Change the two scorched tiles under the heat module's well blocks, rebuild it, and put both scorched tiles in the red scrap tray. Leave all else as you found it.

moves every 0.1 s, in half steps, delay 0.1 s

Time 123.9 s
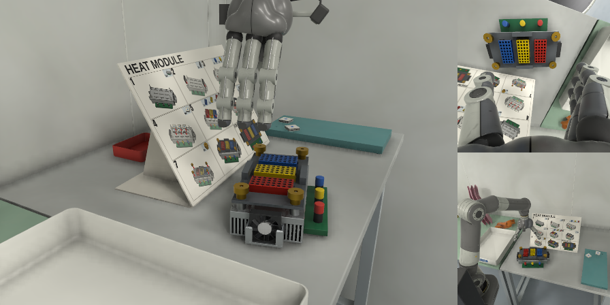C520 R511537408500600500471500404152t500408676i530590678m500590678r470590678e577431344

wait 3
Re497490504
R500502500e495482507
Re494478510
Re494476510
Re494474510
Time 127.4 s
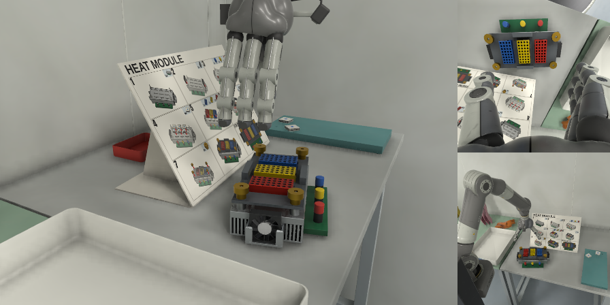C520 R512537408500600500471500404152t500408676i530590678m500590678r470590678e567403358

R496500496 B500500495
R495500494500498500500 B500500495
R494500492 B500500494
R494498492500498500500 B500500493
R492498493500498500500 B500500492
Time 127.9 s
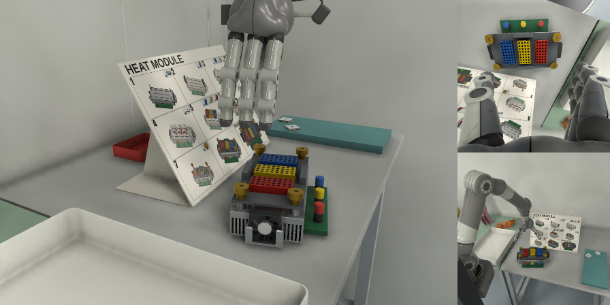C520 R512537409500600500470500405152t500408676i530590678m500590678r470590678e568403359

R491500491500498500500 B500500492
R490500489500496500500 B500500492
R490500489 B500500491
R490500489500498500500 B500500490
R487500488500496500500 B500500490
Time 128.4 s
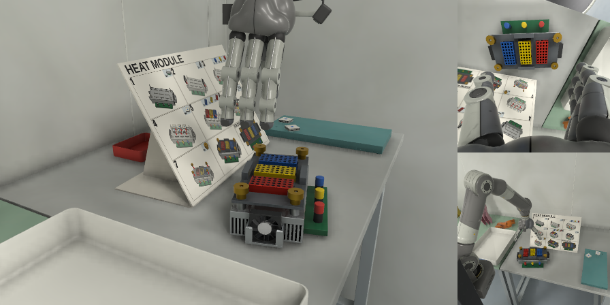C520 R513537409500600500470500405152t500408676i530590678m500590678r470590678e568403359

R487500487500496500500 B500500489
R487500487500496500500 B500500488
R487500487500496500500 B500500488
R486500485500496500500 B500500488
R485500483500494500500 B500500487
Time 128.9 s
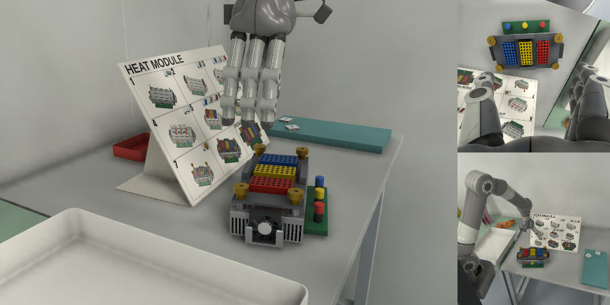C520 R513537410500600500469500405152t500408676i530590678m500590678r470590678e569403360

R485498483500494500500 B500500486
R483498484500496500500 B500500486
R482500482500496500500 B500500485
R481500480498494501500 B500500485
R481500480498494501500 B500500484
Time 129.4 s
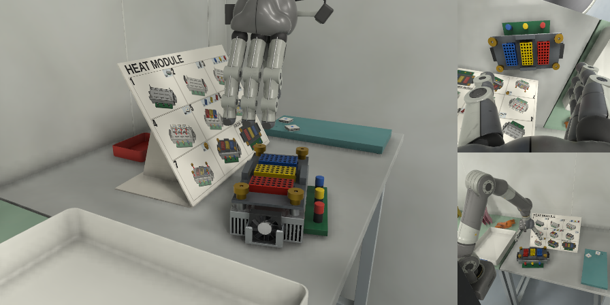C520 R514537410500600500469500405152t500408676i530590678m500590678r470590678e570403361

R479500481500494500500 B500500484
R479500481500494500500 B500500483
R478500478500494500500 B500500483
R478500478500494500500 B500500482
R478500478500492500500 B500500482
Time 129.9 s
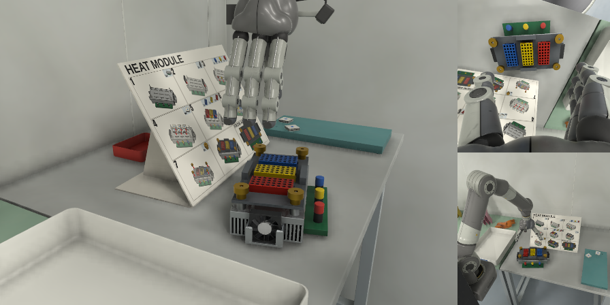C520 R514537411500600500468500405152t500408676i530590678m500590678r470590678e571403362

R478500478500492500500 B500500482
R477500476500492500500 B500500481
R476498474500492500500 B500500480
R477498476500494500500 B500500480
R475500477500494500500 B500500480
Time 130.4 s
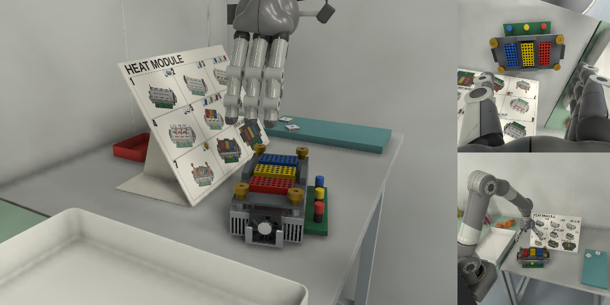C520 R515537411500600500468500405152t500408676i530590678m500590678r470590678e572403363

R473500473500492500500 B500500480
R473500473500492500500 B500500479
R473500473501492502500 B500500479
R473500473499492503500 B500500479
R472500471498492501500 B500500478
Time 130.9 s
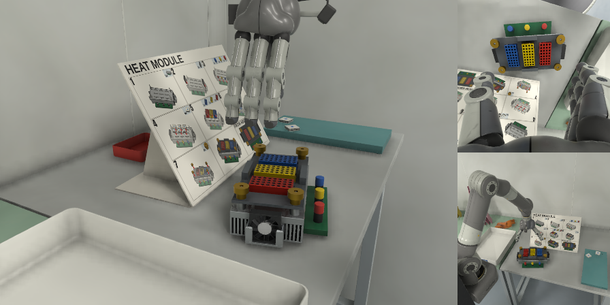C520 R515537411500600500468500405152t500408676i530590678m500590678r470590678e573403365

R470500472500492500500 B500500477
R470500472500492500500 B500500477
R472500471500490500500 B500500478
R469500471500490500500 B500500477
R469500471500490500500 B500500477
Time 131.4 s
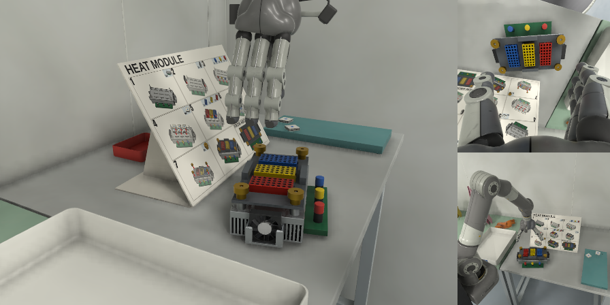C520 R515537412500600500467500405152t500408676i530590678m500590678r470590678e575403366

R469500471500490500500 B500500477
R470500468500492500500 B500500476
R469500469500492500500 B500500476
R469498471500490500500 B500500476
R469500469498490501500 B500500476
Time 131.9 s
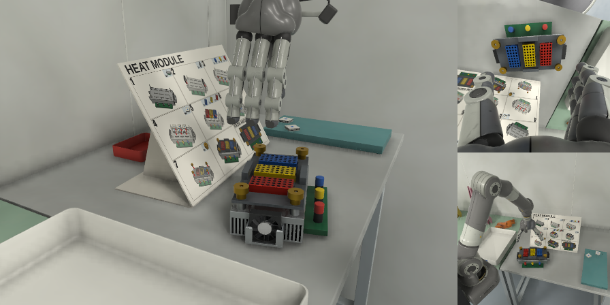C520 R516537412500600500467501406152t500408676i530590678m500590678r470590678e576403368

R469500469498490501500 B500500475
R467500470500490500500 B500500475
R467500470500492500500 B500500475
R468500467500492500500 B500500475
R468498467500490500500 B500500475
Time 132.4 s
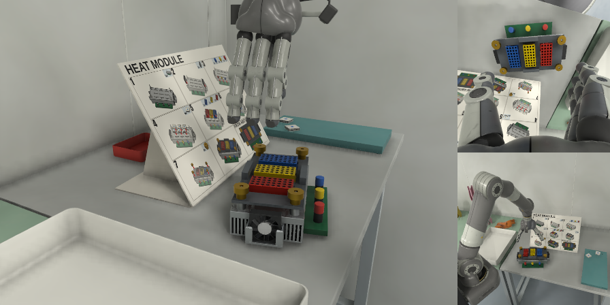C520 R516537412500600500466500406152t500408676i530590678m500590678r470590678e577404370

R466498468500490500500 B500500475
R466500468500490500500 B500500475
R468500467500490500500 B500500475
R468500467500490500500 B500500475
R468500467500490500500 B500500474
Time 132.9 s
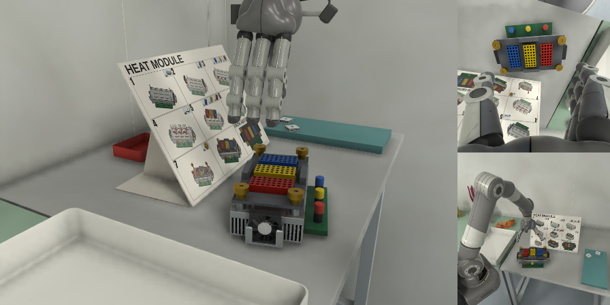C520 R516537412501600500467500406152t500408676i530590678m500590678r470590678e579404371

R466500468498490501500 B500500474
R466500468498490501500 B500500475
R465500466501490502500 B500500475
R465500466501490502500 B500500475
R468500467500490500500 B500500475
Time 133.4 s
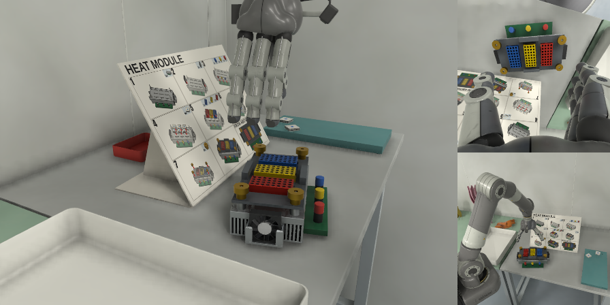C520 R516537412500600500466500406152t500408676i530590678m500590678r470590678e581404373

R469500469500490500500 B500500475
R468500467500490500500 B500500475
R467500465500490500500 B500500475
R466500468500490500500 B500500475
R467500470498490501500 B500500475
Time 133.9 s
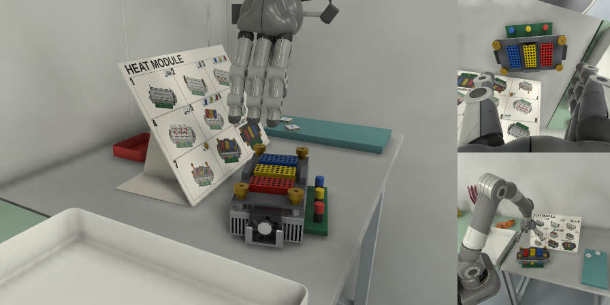C520 R516537413500600501466501406152t500408676i530590678m500590678r470590678e582405374

R466500468498490501500 B500500475
R468498467500490500500 B500500476
R468498467500490500500 B500500476
R466500468500490500500 B500500476
R467500470500490500500 B500500476
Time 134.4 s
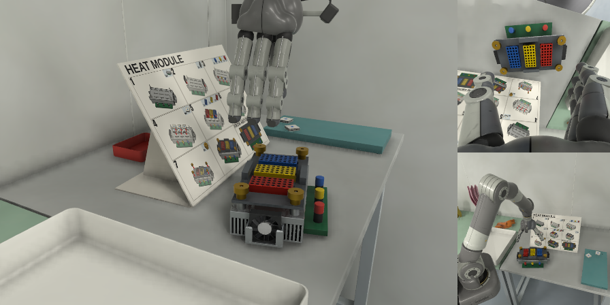C520 R516537412500600500467500406152t500408676i530590678m500590678r470590678e583405376

R469500469500490500500 B500500476
R469500471500492500500 B500500477
R469500469500492500500 B500500477
R469500469500490500500 B500500477
R469500469500490500500 B500500477
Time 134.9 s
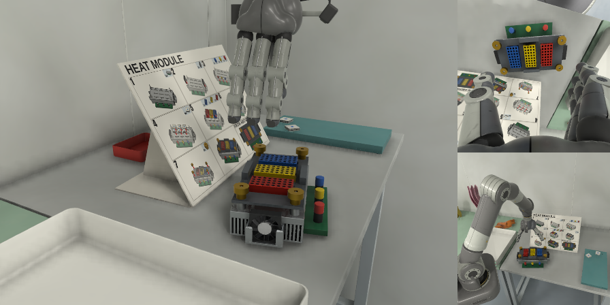C520 R516537412501600500467500406152t500408676i530590678m500590678r470590678e584406377

R469500471499492503500 B500500478
R470500472499492503500 B500500478
R472500471500490500500 B500500478
R470498472500490500500 B500500479
R469498471500492500500 B500500479
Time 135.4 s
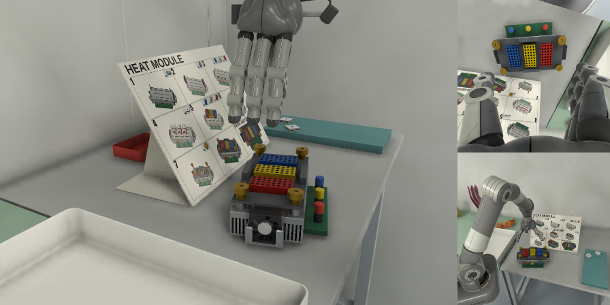C520 R516537412500600500467500406152t500408676i530590678m500590678r470590678e586407378

R472500471500492500500 B500500479
R473500473500492500500 B500500480
R473500473500492500500 B500500481
R473500473500492500500 B500500481
R474500475500492500500 B500500481
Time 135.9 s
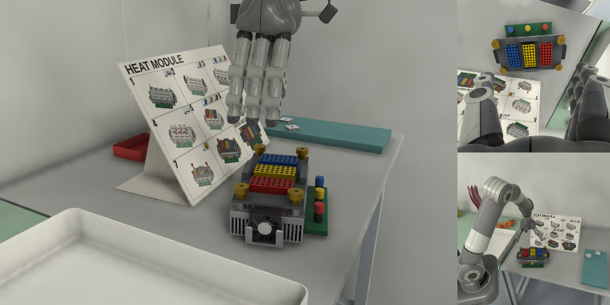C520 R516537412500600500467500406152t500408676i530590678m500590678r470590678e587407379

R474500475500492500500 B500500481
R474500475500492500500 B500500481
R474500475500492500500 B500500482
R477498476500494500500 B500500483
R477498476498494501500 B500500483
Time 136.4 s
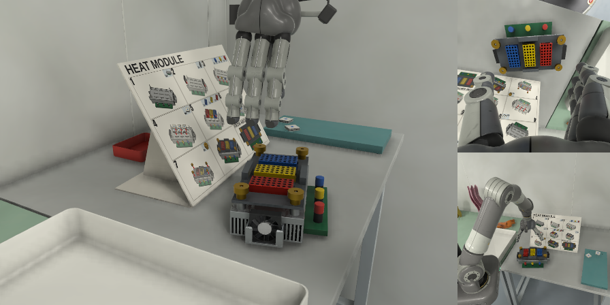C520 R515537412501600500467500406152t500408676i530590678m500590678r470590678e587408380

R478500478498492501500 B500500484
R478500480500492500500 B500500484
R478500478501494502500 B500500485
R480500479501494502500 B500500485
R481500480500494500500 B500500486
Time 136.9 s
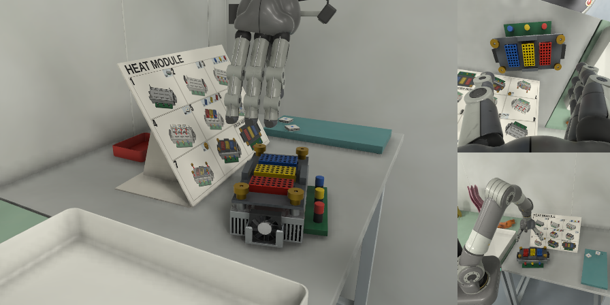C520 R515537412500600500468500405152t500408676i530590678m500590678r470590678e589409381

R479500481500494500500 B500500486
R479500481500494500500 B500500487
R482500482500494500500 B500500487
R484500481500496500500 B500500488
R483500484500496500500 B500500488
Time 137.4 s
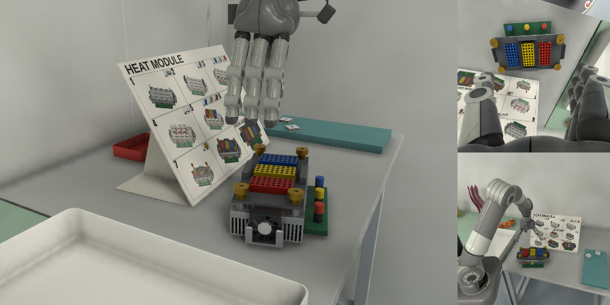C520 R515537411500600500468500405152t500408676i530590678m500590678r470590678e589409382

R483500484500494500500 B500500489
R486498485 B500500490
R486498485500496500500 B500500490
R487500487500496500500 B500500491
R487500487500496500500 B500500491
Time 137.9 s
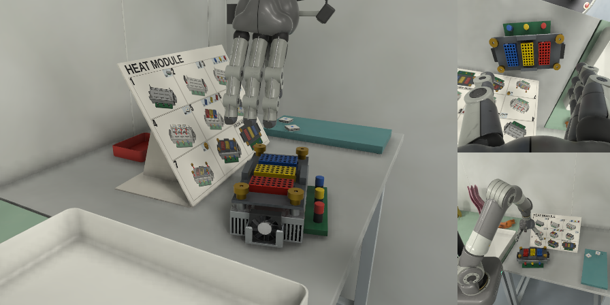C520 R514537411500600500468500405152t500408676i530590678m500590678r470590678e589410382

R487500488500496500500 B500500492
R490500489500496500500 B500500493
R490500489 B500500493
R490500489500498500500 B500500493
R491500491500496500500 B500500494
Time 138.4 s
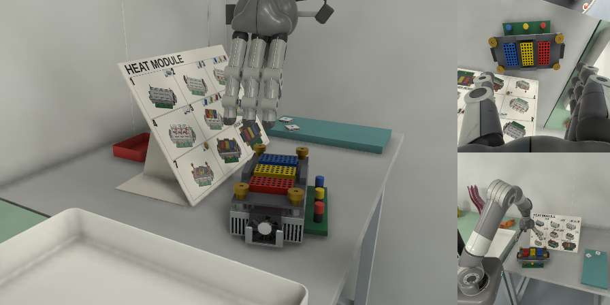C520 R514537411500600500468500405152t500408676i530590678m500590678r470590678e589410383

R491500491 B500500495
R494498492500498500500 B500500496
R494498492500498500500 B500500496
R495500494
R496500496500498500500 B500500498
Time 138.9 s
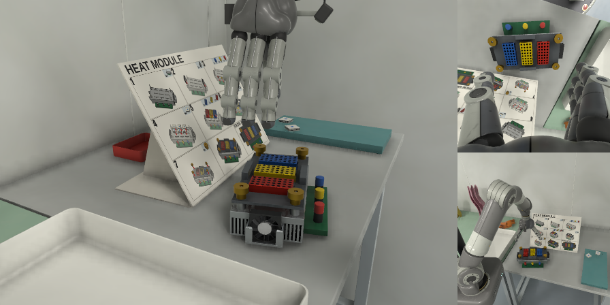C520 R513537410500600500469500405152t500408676i530590678m500590678r470590678e589410383

R496500496 B500500498
hold
R498500496
R489500488498496501500
R485500483 B501500500
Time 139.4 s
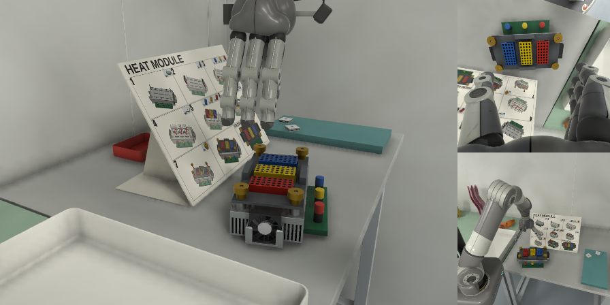C520 R512537409500600500470500405152t500408676i530590678m500590678r470590678e588411383

R492500488500498500500 B503500500
R498500492 B504500500
R500500491 B505500500
R496500488 B507500500
R495500485 B508500500
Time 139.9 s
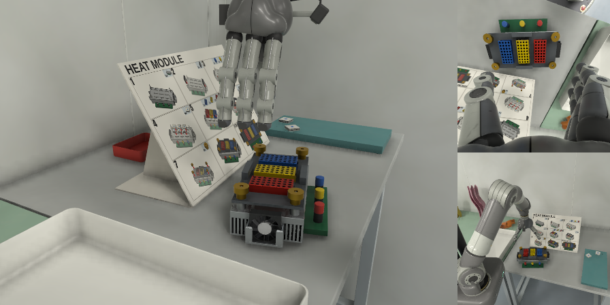C520 R511537408500600500471500404152t500408676i530590678m500590678r470590678e588410384

R496500484 B509500500
R495498480 B510500500
R494498479 B511500500
R494500479 B512500500
R493500477 B513500501
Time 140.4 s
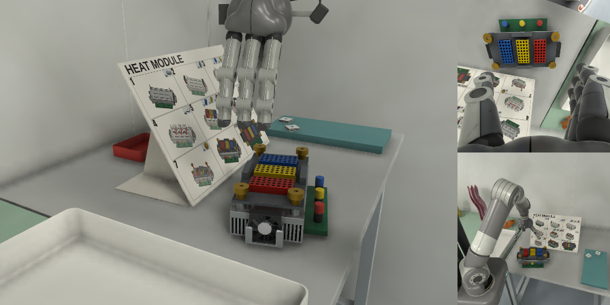C520 R511537408500600500471500404152t500408676i530590678m500590678r470590678e589410388

R494500474 B513500501
R493500472 B514500500
R492498471 B515500500
R493500472 B516500500
R492500471 B516500500
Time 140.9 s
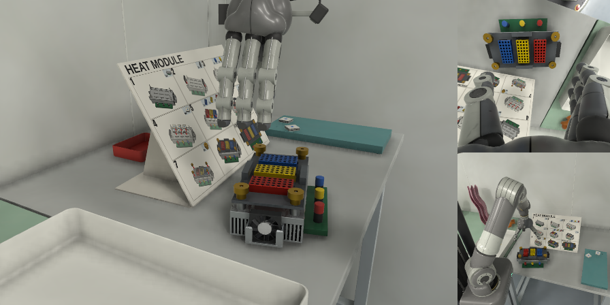C520 R511537408500600500471500404152t500408676i530590678m500590678r470590678e589409393

R491500469 B516500500
R490500467 B517500500
R491500469 B517500500
R491498469 B517500500
R491498469 B516500500
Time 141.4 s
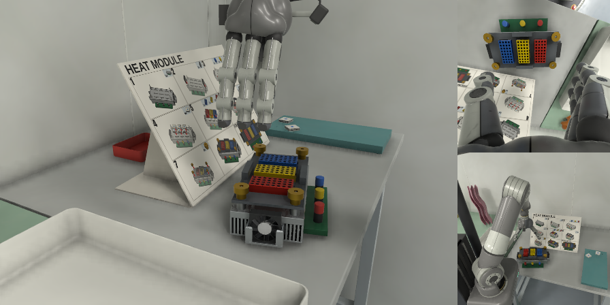C520 R511537408500600500471500404152t500408676i530590678m500590678r470590678e589408399

R491500469 B516500501
R492500471 B516500501
R492500471 B516500500
R493500472 B515500500
R493500472 B515500500
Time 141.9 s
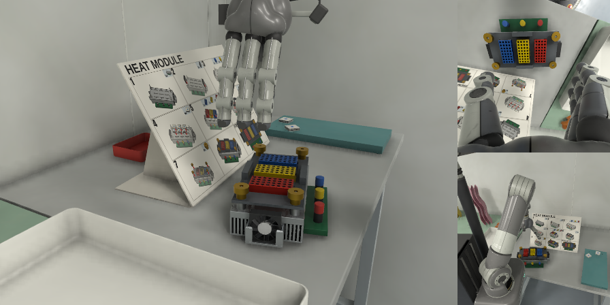C520 R511537408500600500471500404152t500408676i530590678m500590678r470590678e589407405

R493500472 B514500500
R492500475 B513500500
R493498477 B512500500
R494498479 B512500500
R495500480 B511500500
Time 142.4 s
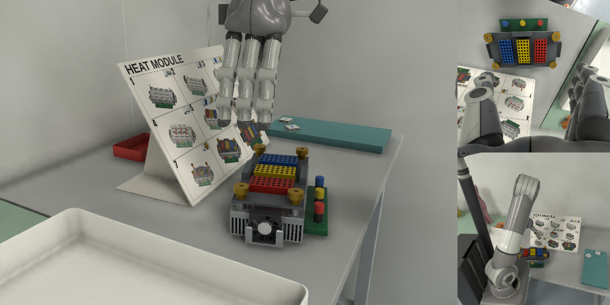C520 R511537408500600500471500404152t500408676i530590678m500590678r470590678e589407410

R495500482 B509500500
R496500484 B508500500
R497500486 B507500500
R497500490 B506500500
R498500492 B505500500
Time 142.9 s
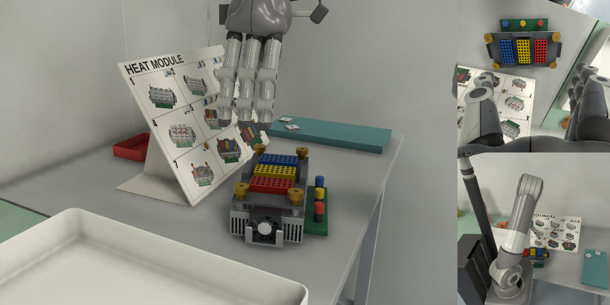C520 R511537409500600500471500404152t500408676i530590678m500590678r470590678e589407413

R498500492 B503500500
B502500500
hold
B500500501
R501500497 B500500502
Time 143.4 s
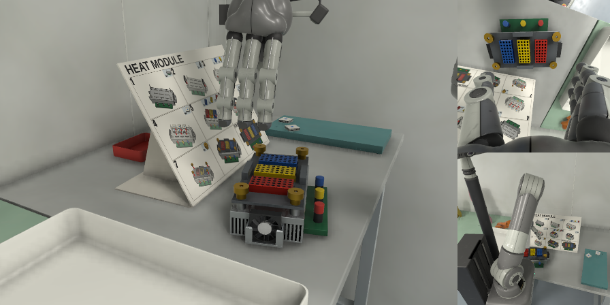C520 R511537409500600500471500404152t500408676i530590678m500590678r470590678e589407414

B500500503
R500498500500502500500 B500500503
R502498504 B501500504
R502500504 B501500506
R504500503 B501500507
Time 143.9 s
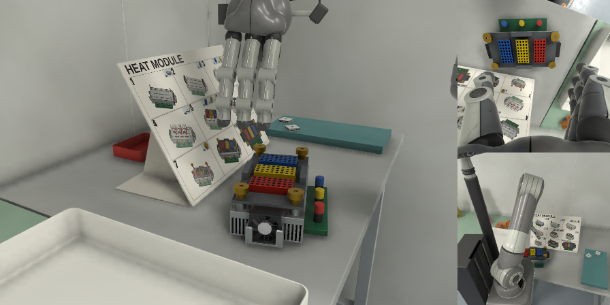C520 R511537407500600500472500404152t500408676i530590678m500590678r470590678e589407413

R504500504500502500500 B501500507
R504500507 B501500508
R505500509500504500500 B502500509
R504500507 B502500509
R505500509500504500500 B502500510
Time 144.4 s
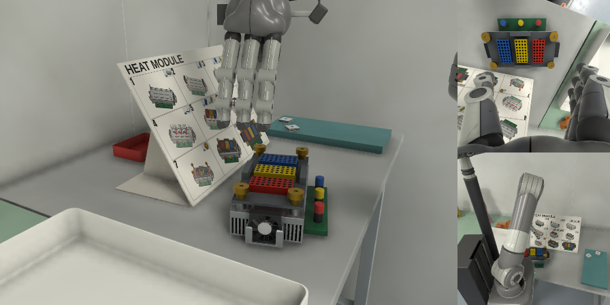C520 R511537406500600500473500404152t500408676i530590678m500590678r470590678e588407413

R507500510 B502500511
R507500510500504500500 B502500512
R506500512501504502500 B502500513
R506498512501504502500 B502500514
R507498514500504500500 B502500515
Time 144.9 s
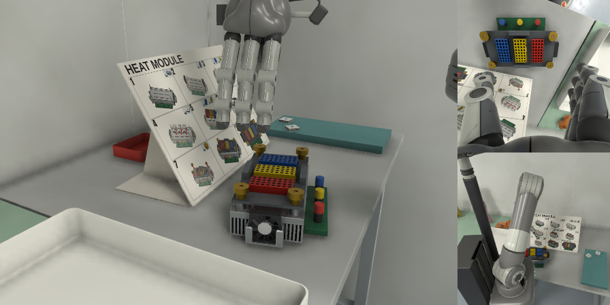C520 R510537405499600500474500404152t500408676i530590678m500590678r470590678e588406413

R507500514502506499500 B503500515
R508500516502506499500 B503500516
R509500518500506500500 B503500517
R509500518500506500500 B503500517
R509500518500506500500 B503500518
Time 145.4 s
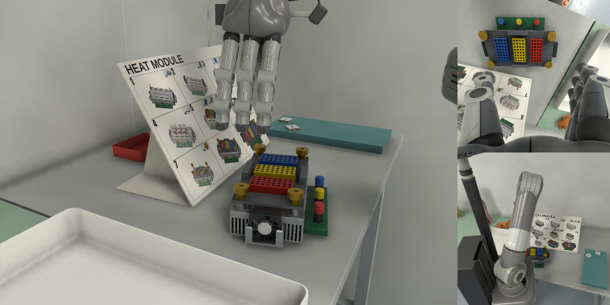C520 R510537404500600500474500403152t500408676i530590678m500590678r470590678e586405413

R510500520500506500500 B503500519
R510500520500508500500 B503500519
R511500521500508500500 B503500520
R511500521500506500500 B503500521
R511498521500506500500 B504500521
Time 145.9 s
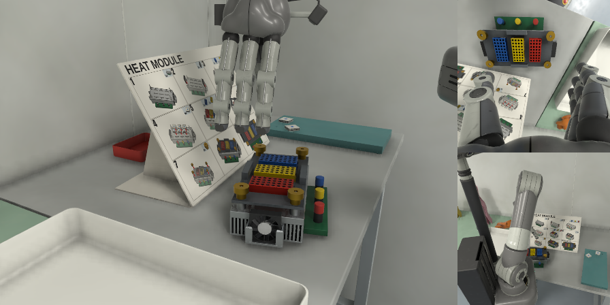C520 R510537403500600500475500403152t500408676i530590678m500590678r470590678e585405413

R512498523500508500500 B504500521
R513500525500508500500 B504500522
R513500525500508500500 B504500522
R513500525500508500500 B504500523
R513500525499510498500 B504500523
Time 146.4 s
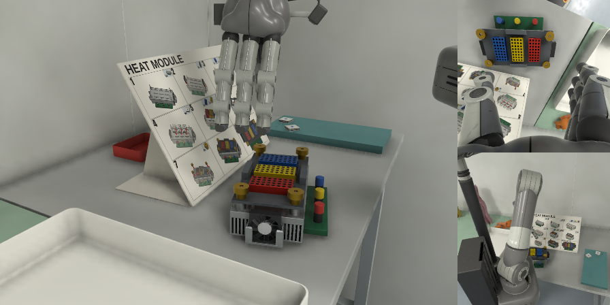C520 R509537403499600500476500403152t500408676i530590678m500590678r470590678e584404413

R513500525500510500500 B504500523
R514500527500508500500 B504500524
R514500527500508500500 B504500524
R512498528500510500500 B504500524
R514500527502510499500 B504500525
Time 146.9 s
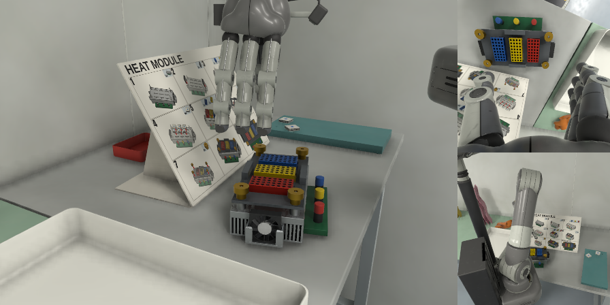C520 R509537402500600500476500403152t500408676i530590678m500590678r470590678e583403413

R514500527502508499500 B504500525
R514500527500508500500 B504500525
R515500530500510500500 B504500525
R515500530500510500500 B504500525
R513498529500510500500 B504500525
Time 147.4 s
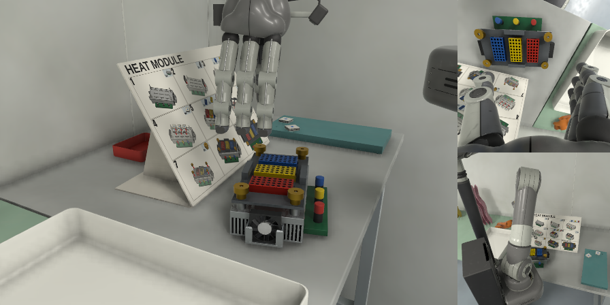C520 R510537401500600500477500403152t500408676i530590678m500590678r470590678e582401412

R513500529500510500500 B504500525
R513500529500510500500 B505500525
R514500529500510500500 B505500525
R514500529500510500500 B504500525
R514500529500508500500 B504500525
